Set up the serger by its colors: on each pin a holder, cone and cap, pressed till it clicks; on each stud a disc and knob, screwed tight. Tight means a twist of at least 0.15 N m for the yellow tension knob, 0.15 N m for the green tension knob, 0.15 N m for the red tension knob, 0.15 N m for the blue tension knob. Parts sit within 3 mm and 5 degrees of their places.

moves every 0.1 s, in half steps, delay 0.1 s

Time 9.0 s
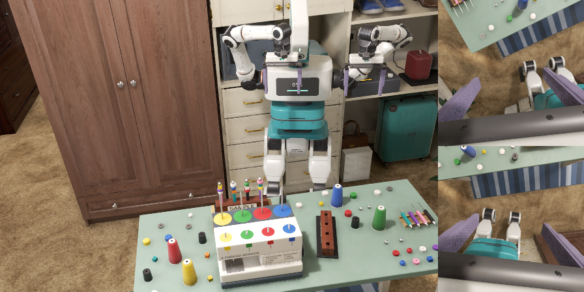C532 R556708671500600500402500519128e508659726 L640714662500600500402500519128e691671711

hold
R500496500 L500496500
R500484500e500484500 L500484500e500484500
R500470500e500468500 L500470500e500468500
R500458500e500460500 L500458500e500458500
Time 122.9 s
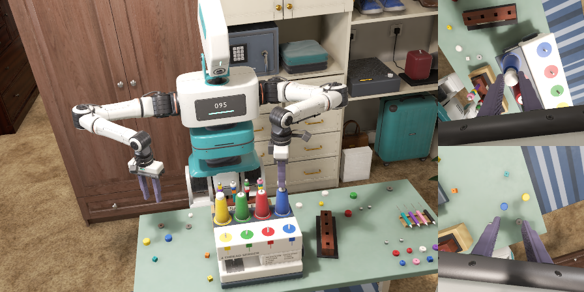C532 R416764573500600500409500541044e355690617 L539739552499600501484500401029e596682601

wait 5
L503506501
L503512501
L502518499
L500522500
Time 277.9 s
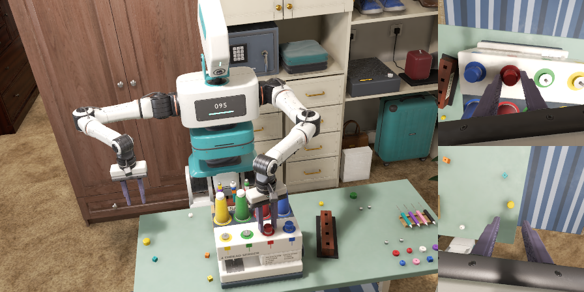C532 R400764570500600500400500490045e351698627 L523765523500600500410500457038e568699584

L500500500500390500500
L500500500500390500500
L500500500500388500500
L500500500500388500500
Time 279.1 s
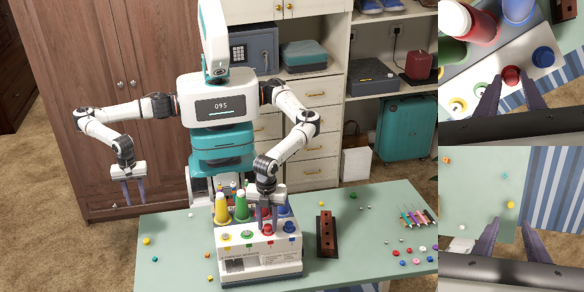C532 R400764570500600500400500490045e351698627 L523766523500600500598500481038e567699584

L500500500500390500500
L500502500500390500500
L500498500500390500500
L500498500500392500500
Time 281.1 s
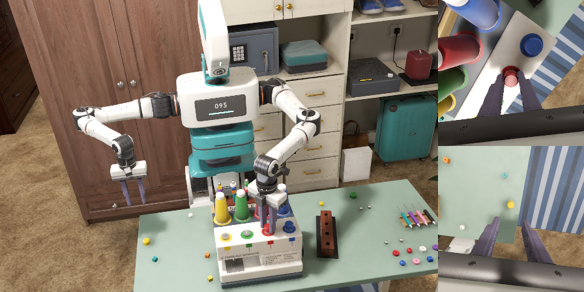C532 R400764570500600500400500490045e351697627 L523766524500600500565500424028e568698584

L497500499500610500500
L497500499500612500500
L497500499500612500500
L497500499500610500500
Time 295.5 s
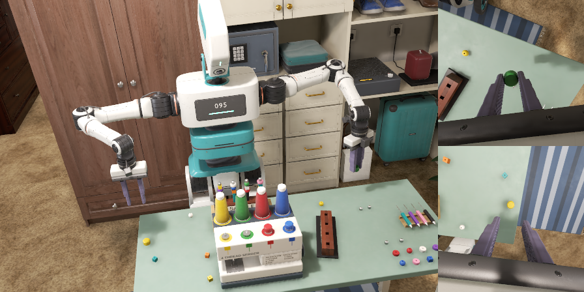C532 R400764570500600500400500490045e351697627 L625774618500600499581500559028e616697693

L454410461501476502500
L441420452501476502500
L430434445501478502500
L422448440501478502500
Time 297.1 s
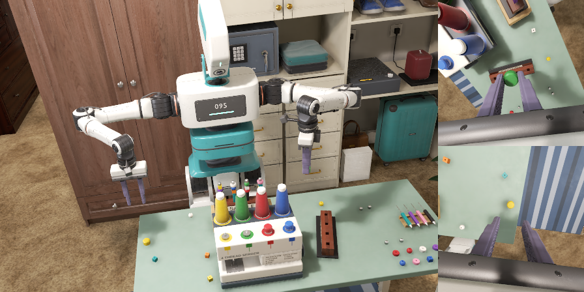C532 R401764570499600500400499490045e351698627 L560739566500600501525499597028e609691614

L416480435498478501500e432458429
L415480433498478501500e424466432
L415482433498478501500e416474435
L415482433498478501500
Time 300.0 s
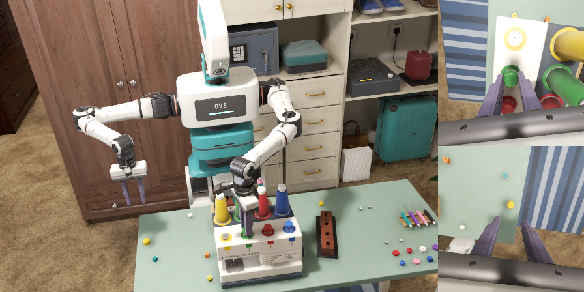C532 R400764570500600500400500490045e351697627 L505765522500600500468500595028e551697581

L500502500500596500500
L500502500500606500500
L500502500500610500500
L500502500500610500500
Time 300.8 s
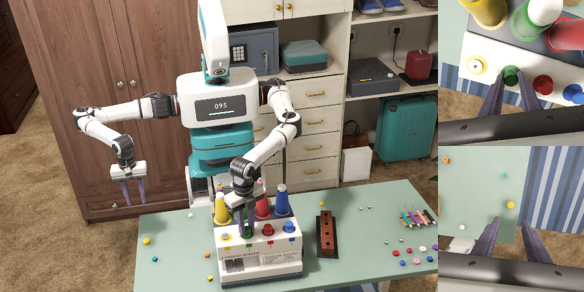C532 R400764570500600500400500490045e351697627 L505765522500600500595500532028e551697581

L501502502500610500500
L501502502500612500500
L501502502499612498500
L501502502499610498500
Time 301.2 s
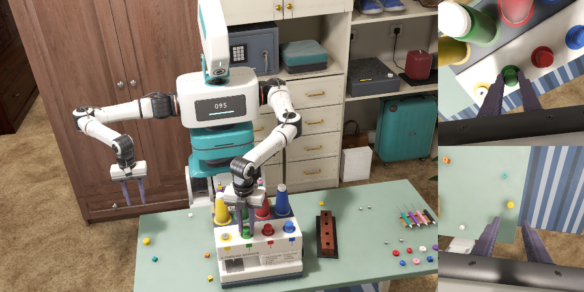C532 R400764570500600500400500490045e351697627 L505765522500600500587500451028e551697581

L501502502502610499500
L501502502502610499500
L501502502500612500500
L503502501500612500500
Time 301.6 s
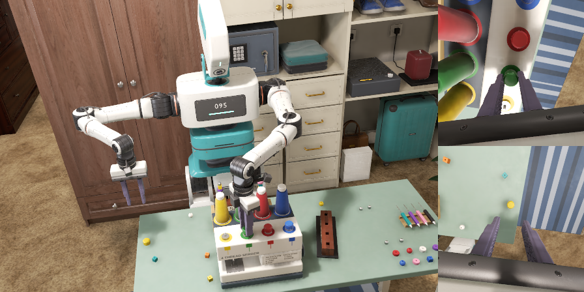C532 R400764570500600500400500490045e351697627 L505765522500600500533500406028e551698581

L503502501499610498500
L502502499499610498500
L500502500500610500500
L500502500500610500500
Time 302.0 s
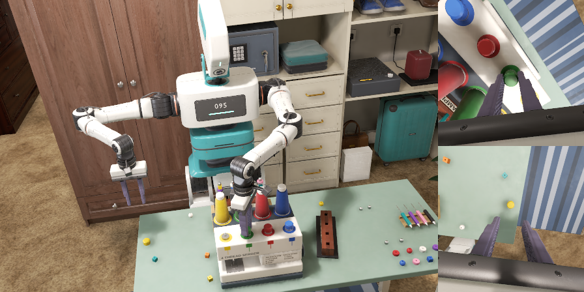C532 R400764570500600500400500490045e351697627 L505765522500600500452499412028e551698581

L502502499499612498500
L502502499500610500500
L502502499500600500500
L500502500499580498510
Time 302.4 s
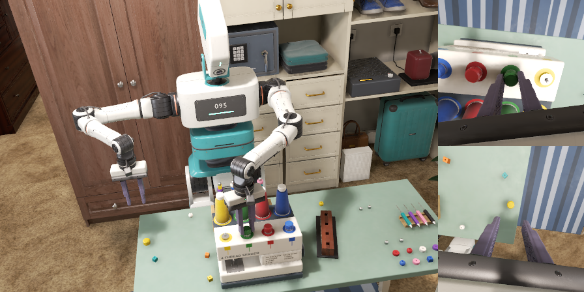C532 R400764570500600500400500490045e351697627 L505765522499600500403499476028e551698581

L500502500500522500500
L500502500500458500500
L500502500500416500500
L502500499500396500500
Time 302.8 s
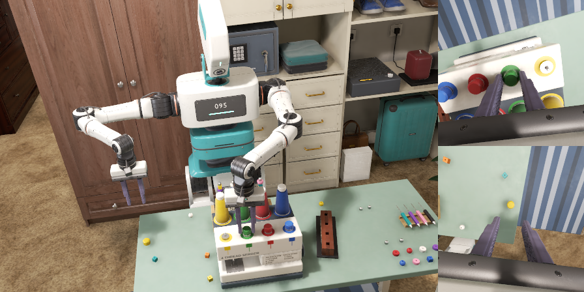C532 R400764570500600500400500490045e351697627 L504765522499600500401499486038e551698581

L502498499500390500500
L500498500500390500500
L500500500500390500500
L500500500500388500500
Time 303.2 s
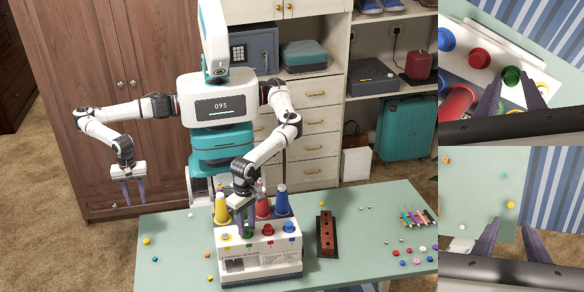C532 R400764570500600500400500490045e351697627 L505765522500600500443500418038e551698581

L500500500500388500500
L500500500500390500500
L500500500500390500500
L500498500500390500500
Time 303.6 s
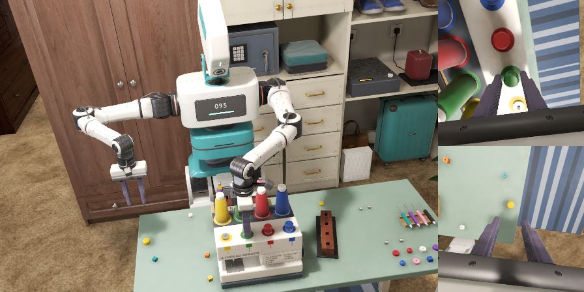C532 R400764570500600500400500490045e351697627 L505765522500600500522500403038e551698581

L500498500500388500500
L499500498498388501500
L499502498498390501500
L500500500500390500500
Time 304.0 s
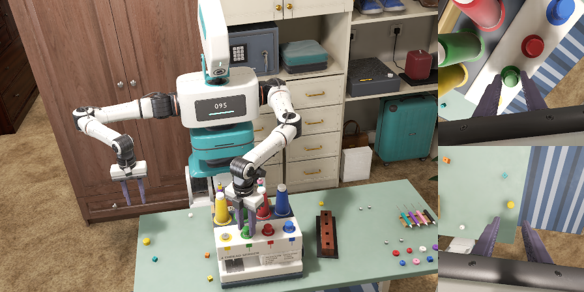C532 R400764570500600500400500490045e351697627 L505765522500600500587500452038e551698581

L501500502500390500500
L500500500500390500500
L500500500500388500500
L500500500500388500500
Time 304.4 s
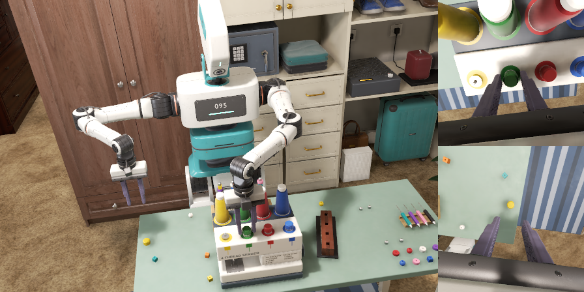C532 R400764570500600500400500490045e351697627 L505765522500600500595500532038e550698581

L500500500500390500500
L500500500500392500500
L500500500500406500500
L500500500500430500482
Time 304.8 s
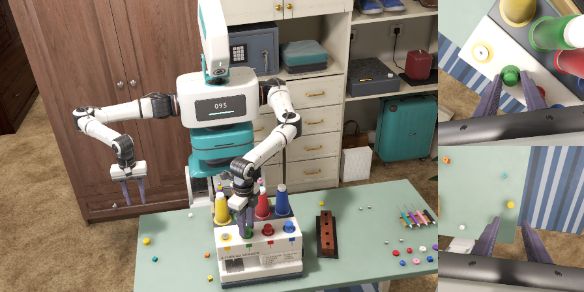C532 R400764570500600500400500490045e351697627 L505765522500600500542500591038e550697581

L500500500500486500500
L500500500500544500500
L500500500500584500500
L500500500500604500500
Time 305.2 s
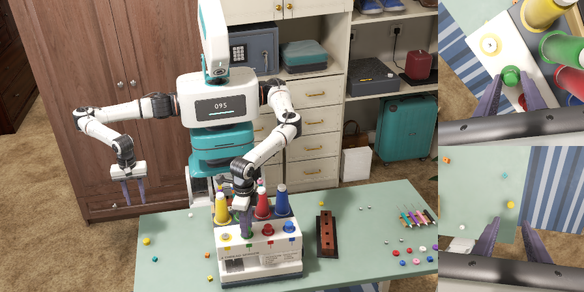C532 R400764570500600500400500490045e351697627 L505765522500600500538500593033e550697581

L500500500500610500500
L501500502500610500500
L501500502500610500500
L501500502500612500490
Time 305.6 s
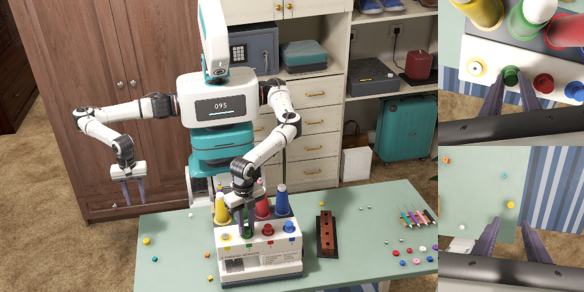C532 R400764570500600500400500490045e351697627 L505765522500600500593500537027e551698581

L501500502500612500500
L501500502500610500500
L501500502500610500500
L501500502500612500500
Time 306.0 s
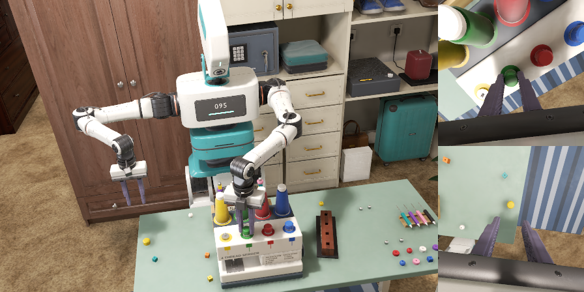C532 R400764570500600500400500490045e351697627 L505765522500600500585500447027e551698581

L501500502499612498500
L501500502499610498500
L500500500500610500500
L500500500500610500500
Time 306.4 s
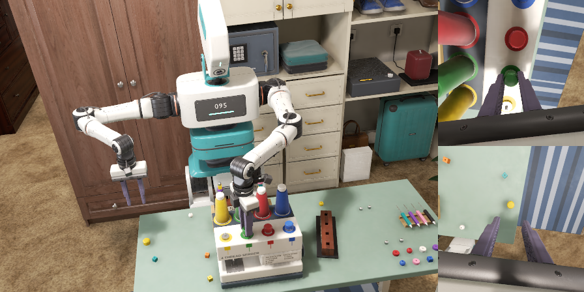C532 R400764570500600500400500490045e351697627 L505765522500600500528500404027e551698581

L502500499499612498500
L502500499500612500500
L500500500500610500500
L500500500499610498500
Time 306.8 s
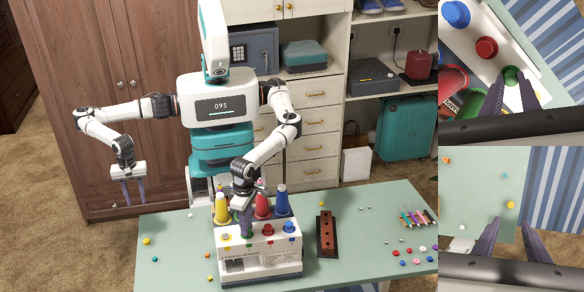C532 R400764570500600500400500490045e351697627 L505765522500600500447500415027e551698581

L500500500500610500500
L500500500500608500500
L500500500500596500500
L500500500500576500500
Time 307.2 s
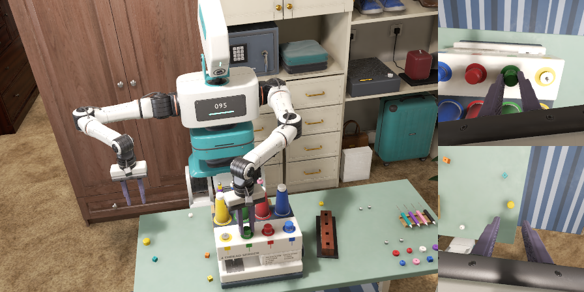C532 R400764570500600500400500490045e351697627 L505765522500600500402500480027e551698581

L500500500500544500500
hold
hold
hold
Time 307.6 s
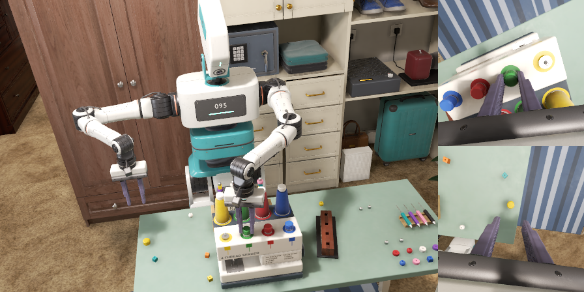C532 R400764570500600500400500490045e351697627 L505765522500600500401500517027e551698581

L500500500500470500511
L500500500500436500500
L500500500500412500500
L500500500500398500500
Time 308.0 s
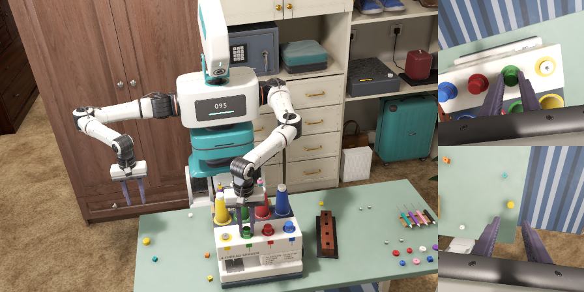C532 R400764570500600500400500490045e351697627 L505765522500600500400500494027e551698581

L502500499500390500500
L500500500500388500500
L500500500500390500500
L500500500500390500500
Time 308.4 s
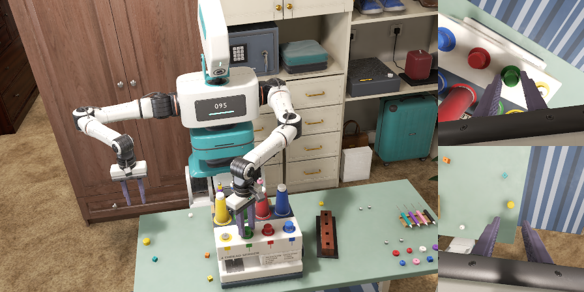C532 R400764570500600500400500490045e351697627 L505765522500600500443500418038e551698581

L500500500500390500500
L500500500500390500500
L500500500500388500500
L500500500500388500500
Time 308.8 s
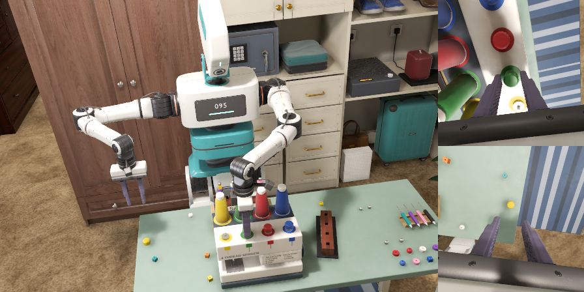C532 R400764570500600500400500490045e351697627 L505765522500600500512500401038e550698581

L500500500499390498500
L500500500499390498500
L500500500498390501500
L500500500498390501500
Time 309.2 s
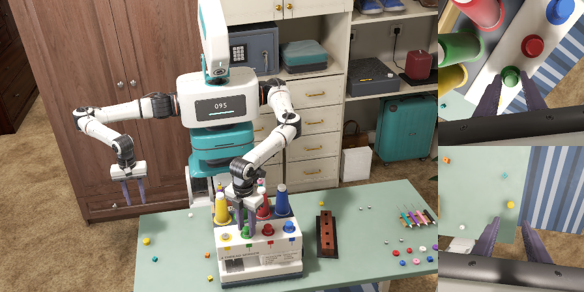C532 R400764570500600500400500490045e351697627 L505765522501600500582499442038e550698581

L500500500500388500500
L500500500500388500500
L500500500500390500500
L500500500500390500500
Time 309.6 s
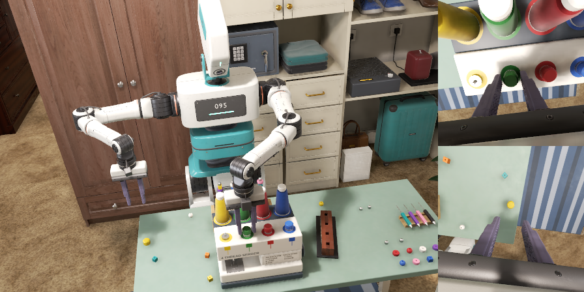C532 R400764570500600500400500490045e351697627 L505765522500600500597500522038e550698581

L500500500500390500500
L500500500500392500500
L500500500500404500500
L500500500500430500482
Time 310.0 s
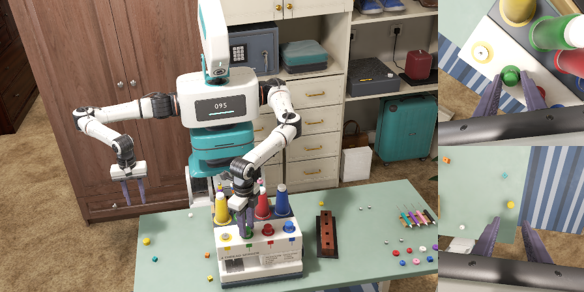C532 R400764570500600500400500490045e351697627 L505765522500600500550500587038e550698581

L500500500500488500500
L500500500500544500500
L500500500500584500500
L500500500500604500500
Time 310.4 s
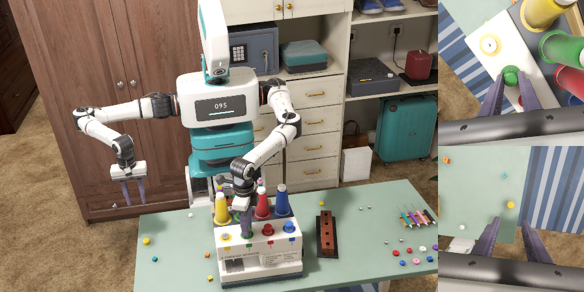C532 R400764570500600500400500490045e351697627 L505765522500600500538500593028e550698581

L500500500500610500500
L501500502500610500490
L501500502500610500500
L501500502500612500500
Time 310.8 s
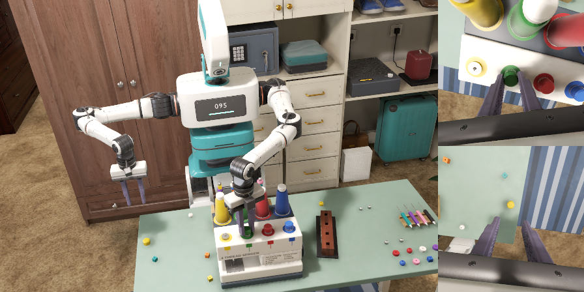C532 R400764570500600500400500490045e351697627 L505765521500600500596500528028e551698581

L501500502500612500500
L501500502502610499500
L501500502500610500500
L501500502500610500500
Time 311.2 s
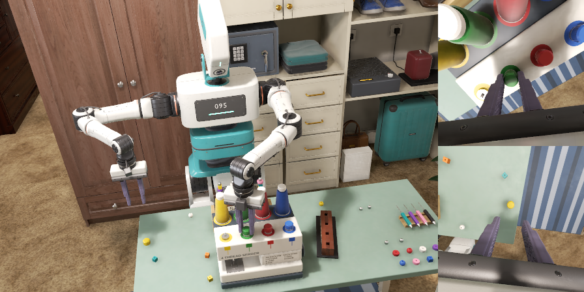C532 R400764570500600500400500490045e351697627 L505766521500600500590500456028e550698581

L501500502500610500500
L501500502500612500500
L503500501499612498500
L503500501499610498500
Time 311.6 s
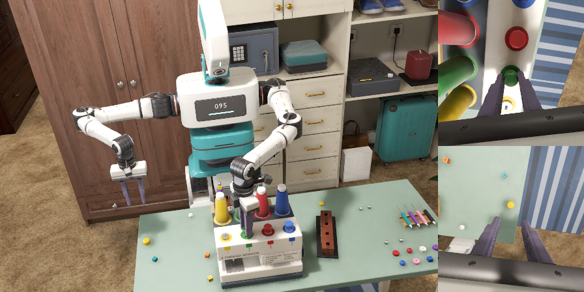C532 R400764570500600500400500490045e351697627 L504766522500600500518500402028e551698581

L503500501499610498500
L502500499499610498500
L502500499499612498500
L502500499500612500500
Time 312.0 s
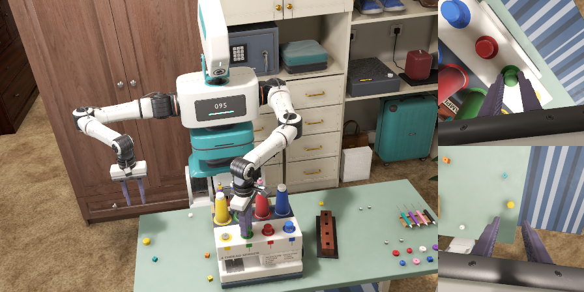C532 R400764570500600500400500490045e351697627 L504766522500600500448500415028e551698581

L502498499500610500500
L502498499500608500500
L502498499500594500500
L502498499500570500510
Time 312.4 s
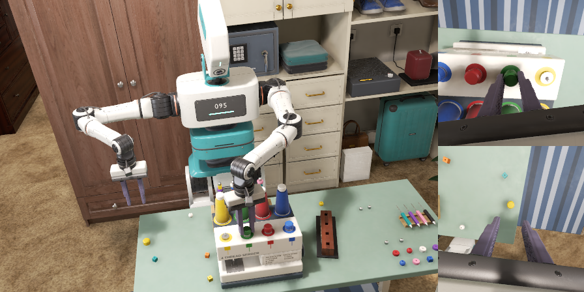C532 R400764570500600500400500490045e351697627 L505766522500600500402500481028e551698581

L500498500500514500500
L500498500500454500500
L500500500500416500500
L500502500500398500500
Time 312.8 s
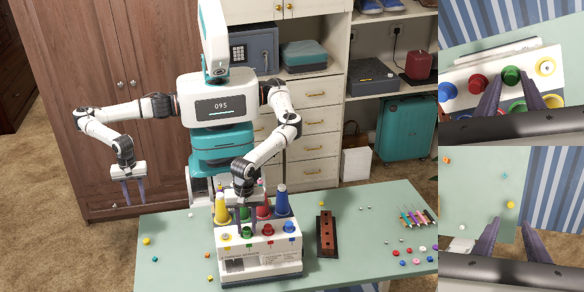C532 R401764570500600500400500490045e351697627 L505765522500600500400500494038e551698581

L500500500500390500500
L500500500500388500500
L500500500500390500500
L500500500500390500500
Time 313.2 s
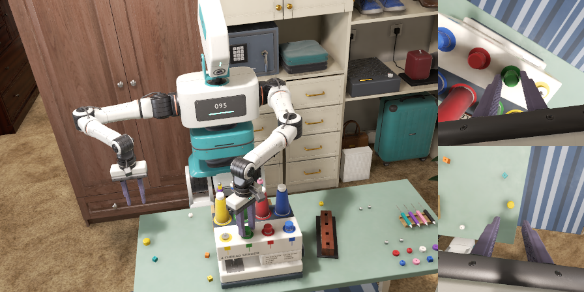C532 R400764570500600500400500490045e351697627 L505765522500600500435500424038e551698581

L500500500500390500500
L500500500500390500500
L500500500500388500500
L500500500500388500500
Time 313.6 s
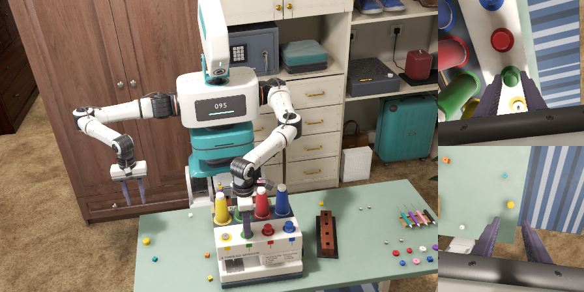C532 R400764570500600500400500490045e351697627 L505765522500600500522500403038e551698581

L498500501500390500500
L498500501500390500500
L500500500500390500500
L500500500500390500500
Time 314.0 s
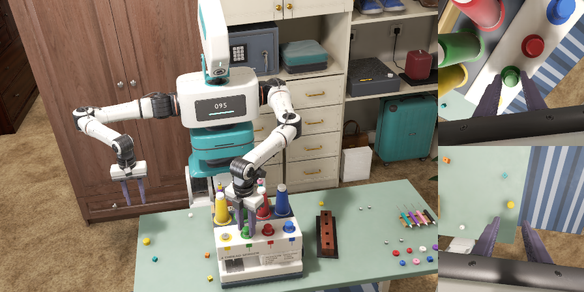C532 R400764570500600500400500490045e351697627 L505766522500600500582500443038e550698581

L500500500500388500500
L500500500499388498500
L500500500499390498500
L500500500500390500500
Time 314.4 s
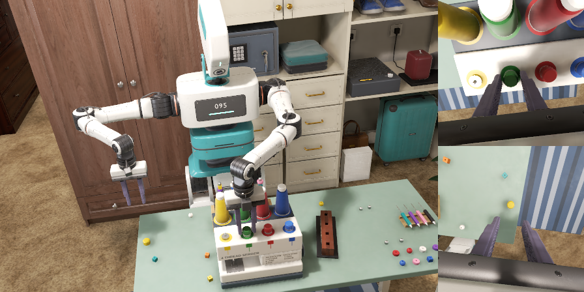C532 R400764570500600500400500490045e351697627 L505766522500600500597500522038e550698581

L500500500500390500500
L500500500500392500482
L500500500500406500500
L500500500500424500500
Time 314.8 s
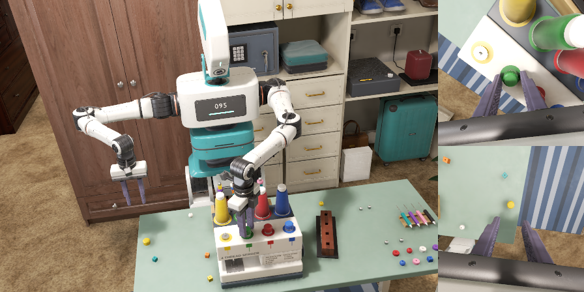C532 R400764570500600500400500490045e351697627 L505766522500600500542500591038e550698581

L500500500500456500500
hold
hold
L500500500500500500500
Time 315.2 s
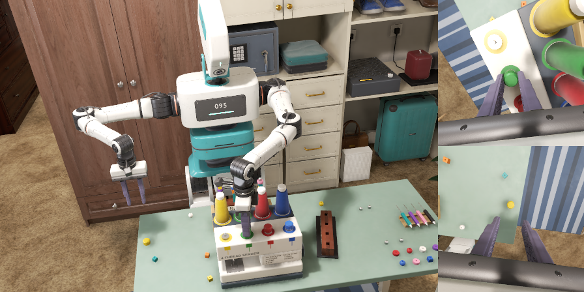C532 R400764570500600500400500490045e351697627 L505766522500600500516500599028e550698581

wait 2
L500500500500530500500
L500500500500564500500
L500500500500588500500
L500500500500602500500
